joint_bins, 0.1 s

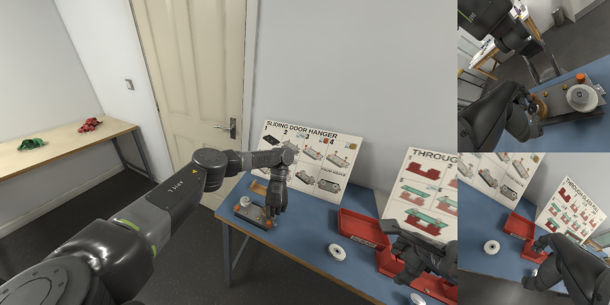R joints 95 56 -97 127 -128 82 -93, 438 -213 136, 0 0 -100, 98 -20 0, 59, tips 15 10 124, 23 84 125, 6 84 125, -10 40 67, -22 39 60. L joints 84 12 -99 44 120 -103 -133, 497 123 42, 0 0 -100, 96 26 0, 16, tips 17 -25 107, 17 -69 107, 6 -44 74, -10 -40 66, -21 -39 59. Torso joints 325. Base. Camera 80 44 577, 71 44 -54, 52 -85 -1

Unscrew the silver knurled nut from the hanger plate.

128 128 128 128 128 128 128 159 128 128 128 128 128 128 128 128 128 128 128 128 128 128 128 128 127 128 127 128 127 128 43 128 128 128 128 128 128 128 128 128 128 128 128 128 128 128 128 128 128 128
